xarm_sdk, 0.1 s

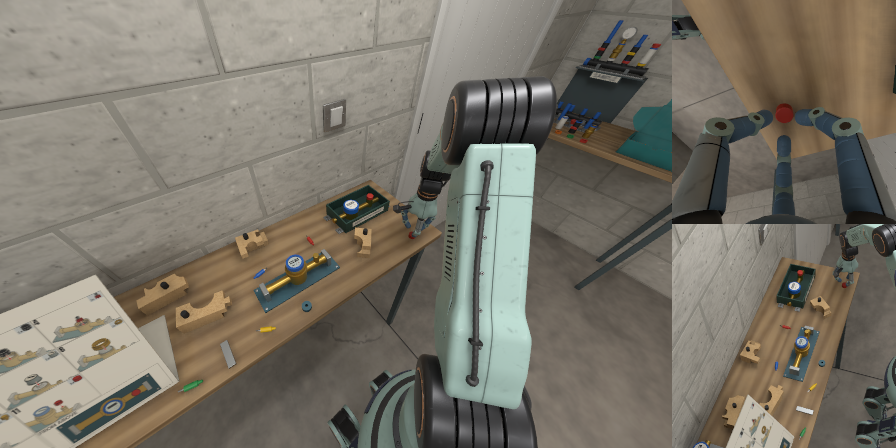R 335 -382 43, 0 -1 -100, 64 -77 1, 31, tips 0 -23 146, 21 11 146, -20 12 147. Base. Camera 38 164 655, 56 -40 -73, -58 -81 0
arm.set_servo_cartesian([334.5, -381.6, 43.3, 179.4, 0.3, 39.6])
arm.set_gripper_position(184)
arm.move_thumb(0.0, -23.3, 146.4)
arm.move_index(20.7, 11.3, 146.1)
arm.move_middle(-20.0, 11.6, 146.6)
base.move(0.0, 0.0, 0.0)

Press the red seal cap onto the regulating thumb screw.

arm.set_servo_cartesian([335.5, -381.6, 22.8, 179.4, 0.2, 39.6])
arm.move_thumb(0.0, -23.1, 146.1)
arm.move_index(20.6, 11.3, 146.2)
arm.move_middle(-20.0, 12.4, 146.9)
base.move(0.1, 0.0, 0.0)
